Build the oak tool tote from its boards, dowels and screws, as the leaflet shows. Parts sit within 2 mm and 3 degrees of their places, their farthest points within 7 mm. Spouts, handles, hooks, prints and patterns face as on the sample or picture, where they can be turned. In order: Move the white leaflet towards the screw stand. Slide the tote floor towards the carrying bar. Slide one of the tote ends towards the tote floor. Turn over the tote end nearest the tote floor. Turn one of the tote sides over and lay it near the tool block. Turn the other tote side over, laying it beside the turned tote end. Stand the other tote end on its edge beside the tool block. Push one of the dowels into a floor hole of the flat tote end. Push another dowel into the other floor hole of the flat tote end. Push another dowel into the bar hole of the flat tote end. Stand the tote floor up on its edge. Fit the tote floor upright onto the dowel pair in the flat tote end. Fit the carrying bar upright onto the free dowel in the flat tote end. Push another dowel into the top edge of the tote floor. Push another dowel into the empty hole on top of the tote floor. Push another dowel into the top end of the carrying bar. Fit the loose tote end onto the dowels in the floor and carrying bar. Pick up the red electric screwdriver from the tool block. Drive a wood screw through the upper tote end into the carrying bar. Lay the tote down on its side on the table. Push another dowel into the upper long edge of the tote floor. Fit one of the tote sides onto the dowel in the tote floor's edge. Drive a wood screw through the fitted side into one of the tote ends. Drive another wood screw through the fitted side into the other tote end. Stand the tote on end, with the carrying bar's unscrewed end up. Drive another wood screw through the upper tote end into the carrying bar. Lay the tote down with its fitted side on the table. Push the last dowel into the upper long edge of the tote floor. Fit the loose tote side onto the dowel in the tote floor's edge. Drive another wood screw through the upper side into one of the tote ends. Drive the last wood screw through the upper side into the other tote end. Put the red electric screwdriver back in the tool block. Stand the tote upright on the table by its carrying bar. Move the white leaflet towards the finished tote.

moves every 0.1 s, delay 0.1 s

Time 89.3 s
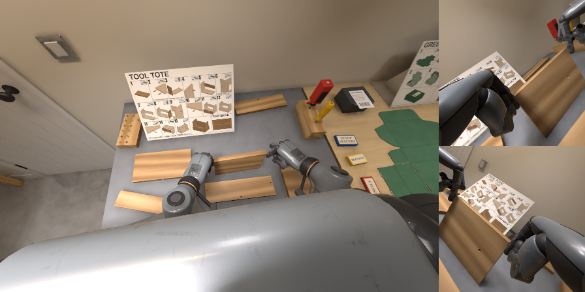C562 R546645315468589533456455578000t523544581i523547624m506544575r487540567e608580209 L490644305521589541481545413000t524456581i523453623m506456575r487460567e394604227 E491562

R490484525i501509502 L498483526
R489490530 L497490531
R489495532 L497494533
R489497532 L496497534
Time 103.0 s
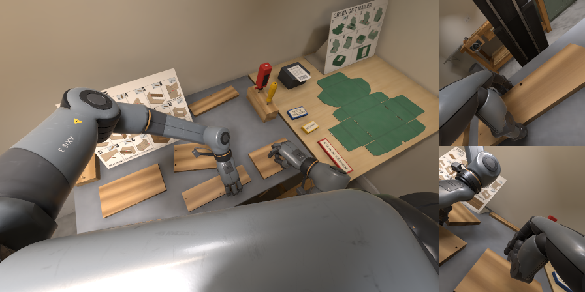C562 R550652317467588533456455577000t523544580i523547623m506544575r487540567e607584210 L505671294501600499458501591077t517498623i528405624m506405624r483405621e432570302 E491562

Lt501479500i500507501m500502500
Lt502464497i499515502m500506500r500504501
Lt502459495i499520501m500510500r500506501
Lt502460493i498523500m500512499
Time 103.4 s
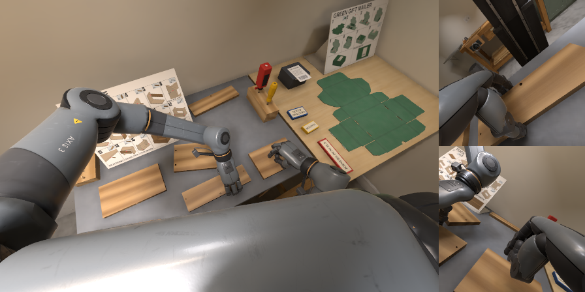C563 R550652317467588533456455577000t523544580i523547623m506544575r487540567e607584210 L505671294501600499458501591074t517496624i528405625m506405624r483405621e432570302 E491562

Lm500513499r500506501
hold
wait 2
L500496500
L500490500
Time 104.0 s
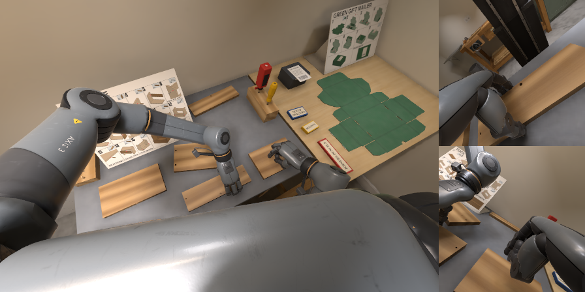C563 R550652317467588533456455577000t523544580i523547623m506544575r487540567e607584210 L505671294501600499458501591074t516496623i528406625m506405624r483405621e432570302 E491562

L500482500
L500477500
L500474500
L500477500t504461494r500505500
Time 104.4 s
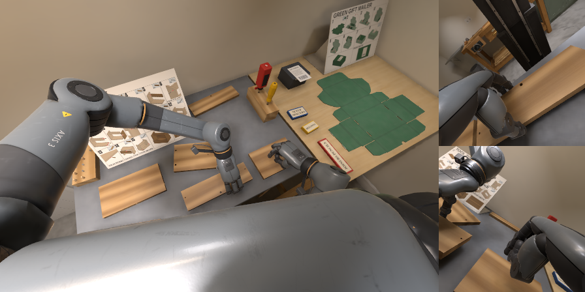C563 R550652317467588533456455577000t523544580i523547623m506544575r487540567e607584210 L505664294501600499458501591074t516496623i528406625m506405624r483405621e430566303 E491562

L500485500
hold
Lm500512500r500506501
hold
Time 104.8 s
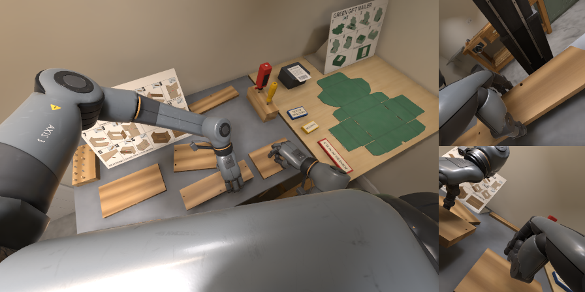C562 R550652317467588533456455577000t523544580i523547623m506544575r487540567e607584210 L505659294501600499458501591074t516496624i528406625m506405624r483405621e429561304 E491562

Ri500498500
Rt500500508i501507503m500500504r500500501
Rt498491528i502527505m500502520r500499513
Rt495467541i504542504m500523541r500513540
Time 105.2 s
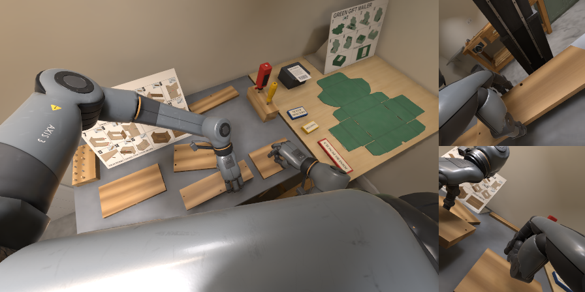C563 R550652317467588533456455577000t523544586i524551625m506543578r487540568e607584210 L505659294501600499458501591074t516496624i528406625m506405625r483405621e429561304 E491562

Rt494449532i505547498m500555543r497544551
Rt496455513i503534495m500553526r495560538
Rt498473499m500537507r496548513
Rm500517499r498525500
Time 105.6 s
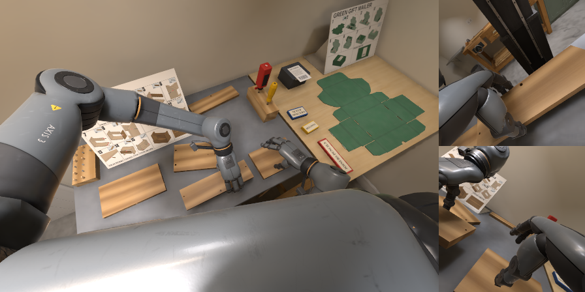C563 R550652317467588533456455577088t517494624i529603625m506595625r484588623e607584210 L505659294501600499458501591074t516496624i528406625m506405625r483405621e429561304 E491562

Rt500495499r499512498
hold
hold
L501493500497495499500t505460493r500505500
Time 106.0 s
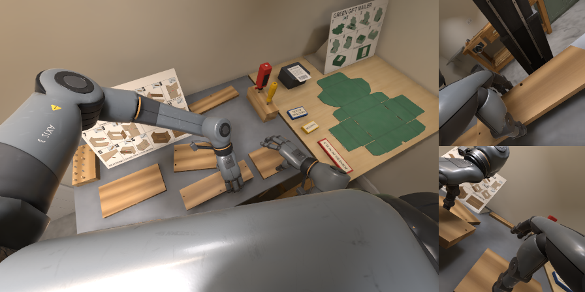C563 R550652317467588533456455577096t517487622i529605624m506606624r482606621e607584210 L505659294501600499458501591074t516496624i528406625m506405625r483405621e429561304 E491562

L502486501495491497500
L503481501493488494500
L503478501492486493500r500506501
L502477502492485493500
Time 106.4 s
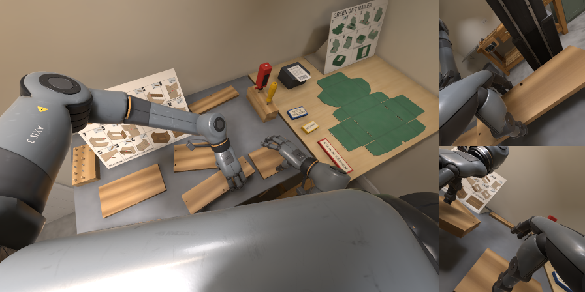C563 R550652317467588533456455577096t517487622i529605624m506606624r482606621e607584210 L506653294508599492446511584074t518496624i528406625m506405625r483406621e423562302 E491562

L503477502492485493500
L504477502491485492500i499522500r500505500
L504477502491485492500t503461493i499522500r500505500
L503477501491485493500
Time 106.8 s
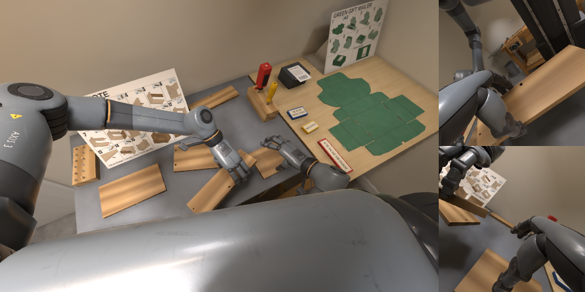C563 R550652317467588533456455577096t517487622i529605624m506606624r482606621e607584210 L508643295522596483431527567074t518496624i528406625m506405625r483406621e412563298 E491562

L503478501491485493500
L503478501492485492500
L503477501492485492500
L503477501491485493500t502462494i499521500r500505500
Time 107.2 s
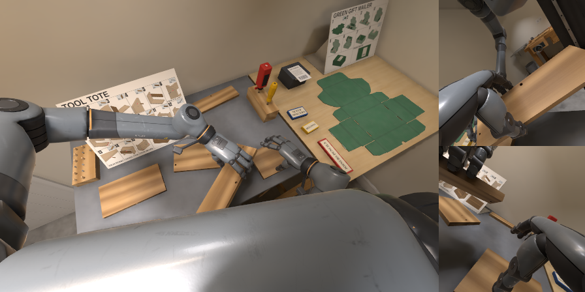C563 R550652317467588533456455577096t517487622i529605624m506606624r482606621e607584210 L510633295536591478422542546074t518496623i528406625m506405625r483406621e403565292 E491562

L503478501491485493500
L503478501491485492500t502464495i499520500m500511499r500505501
L503478500491485492500i499519500r500506501
L503478500492486492500i499520500r500506501
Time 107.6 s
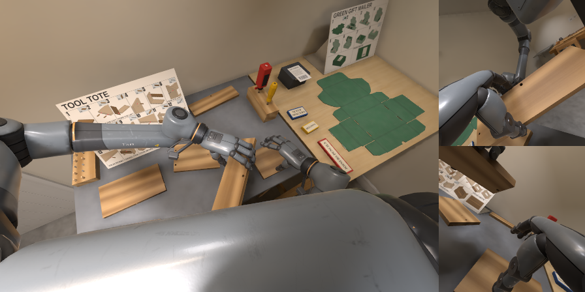C563 R550652317467588533456455577096t517487622i529605624m506606624r482606621e607584210 L512623296551583476420556522074t517496623i528406625m506405624r483405621e395569284 E491562

L503478500492485493500t503463495i499520501m500511500r500505500
L504478500491485493500i499520501r500505500
R499499500500500501500 L504478500491485492500
R493494500498500504500 L501480500491486492500t503461494i499521500r500506501
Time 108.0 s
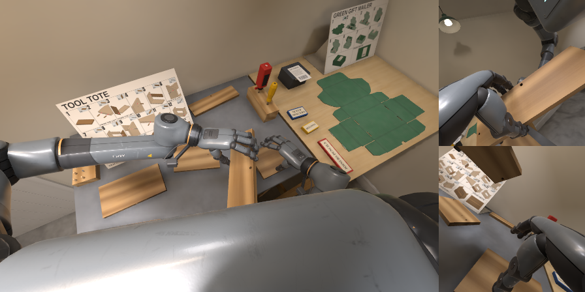C563 R550652317467588533456455577096t517487622i529605624m506606624r482606621e607584210 L514613296564574479424565497074t517496623i528406625m506406625r483406621e389573275 E491562

R486488501495501508500 L498483501490486492500t503460494i499521500r500506501
R481482502493501512500 L492489504488487493500i499522500r500506501
R477480502492501514500 L487495506487489493500i499521500r500505500
R475478502491501516500 L483500508486491493500t504460494i499521500r500505500
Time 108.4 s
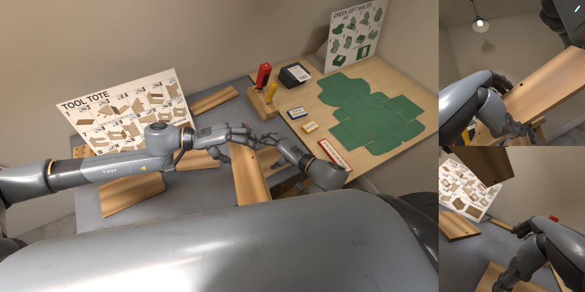C562 R544647318455585527463455581096t517487622i529605624m506606624r482606621e610582213 L513607298575564482434570471074t516496623i528406625m506405625r483405621e384579264 E491562

R475478502491501516500 L480504508485492493500
R475478502491501516500 L478506509484492493500
R475478501491501516500 L478505509484492493500t505460494i499521500r500506501
R474478501491501516500 L478505509484492493500
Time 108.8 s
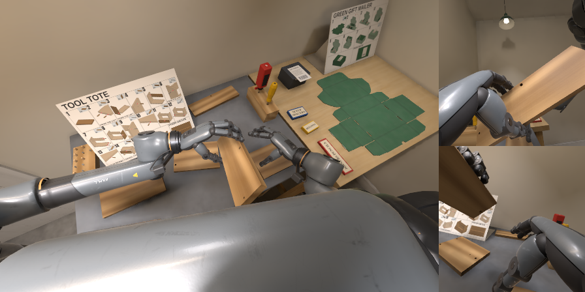C563 R532637318436575517474459587096t517487622i529605624m506607624r482606621e613581219 L504608301583551479446567448074t516496623i528406625m506405625r483405621e381583253 E491562

R475479502491501515500 L478505508484492493500
R475479502491501515500 L478505508484492493500i499521500m500512499r499505500
R475479501492501516500 L479505508485492494500
R475480501492501516500 L479506508485492494500
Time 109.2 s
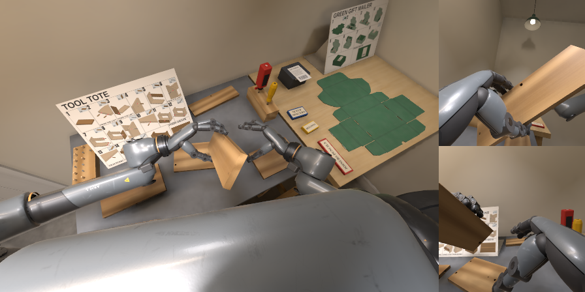C563 R521627319421560508484466593096t517487622i529605624m506607624r482606621e614583224 L495610305590537479460557428074t516496623i528406625m506406625r483405621e379583245 E491562

R474479501491501515500 L478505508485492493500i499521500r499506501
R474479501491501515500 L478505508484492493500
R474479501491501516500 L479505509484492493500t505460494i499521500r499506501
R474479501491501516500 L479506509484492493500i499521500r499505500
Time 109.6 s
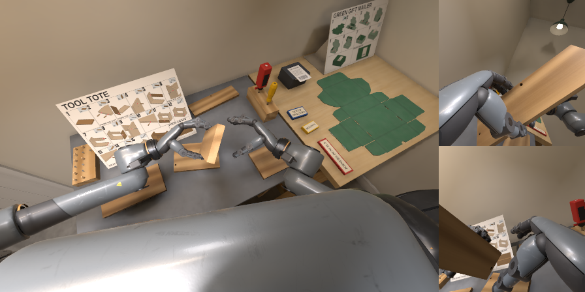C563 R509618319409541503492476597096t517487622i529605624m506607624r482606621e611588227 L486611309595524482474541413074t516496623i528406625m506406624r483406621e378583238 E491562

R474479501492501515500 L479505508484492493500i499521500r499505500
R474479501492501516500 L478505508485492494500i499521500r499505500
R474480501491501516500 L479505507485492494500i499521500r499505500
R474480501491501515500 L479505507485492493500i499521500r499506501
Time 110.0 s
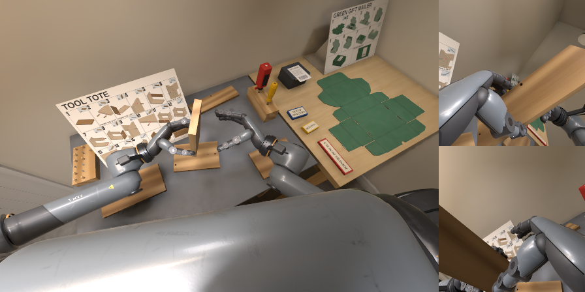C563 R498608319402518500498488599096t517487622i529605624m506607624r482606621e605597229 L477614313599512490487521403074t517496623i528406625m506406624r483406621e376581233 E491562

R475481501492501514500 L481504507485493493500i499521500r499506501
R480485500494501512500 L484503506488494495500i499521500r499506501
R486489500495501509500 L488502504491495497500i499521500r499505500
R493494500 L494501502495497498500i499521500r499505500
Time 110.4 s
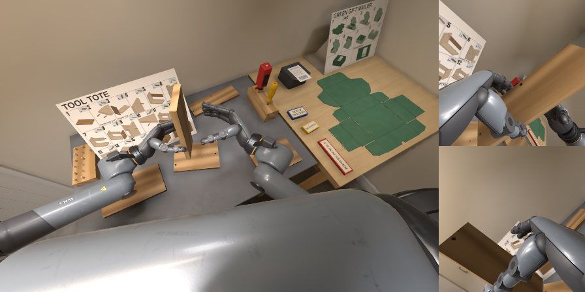C563 R488600320400499500500498600096t517487622i529605624m506607624r482606621e595606229 L470615316600502498498502400074t517496623i528406625m506406624r483406621e376579228 E491562

R498497499499500501500 Li499521500r499505500
Li499521500r499505500
Li499521500r499505500
L500499500i499521500r499506501
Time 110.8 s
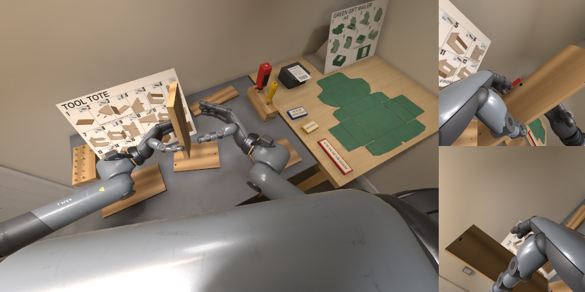C563 R486599320400496501501500600096t517487622i529605624m506607624r482606621e592608228 L468615317600501500500499400074t517496624i528406625m506406624r483406621e375579227 E491562

Li499521500r499506501
R500500500 Li499521500r499506501
Li499521500r499505500
Li499521500r499505500
Li499521500r499505500
Li499521500r499505500
Li499521500r499505500
